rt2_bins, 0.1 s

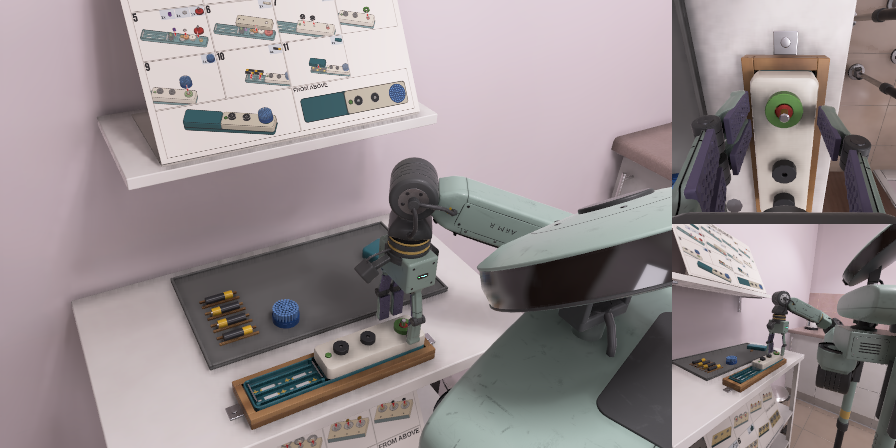R 468 -154 928, 0 0 -100, -94 34 0, 58. Base. Camera 38 475 1611, 56 -62 -55, -73 -68 1

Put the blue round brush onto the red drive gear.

0 128 128 132 128 128 128 132 128 128 128
